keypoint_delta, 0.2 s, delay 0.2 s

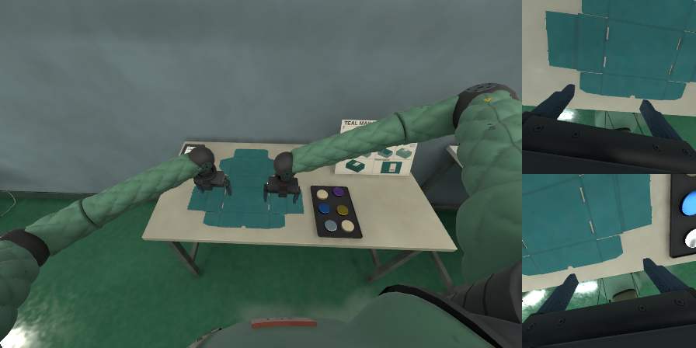R 80 701 478, -3 100 0, 100 3 -4, 110. L -188 688 511, 6 99 9, 99 -5 -15, 110. Base. Head -12 48. Camera 1656, 0 75 66, 100 0 0

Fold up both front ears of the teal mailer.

R500500500 L470510495497502494494500475 B500500500
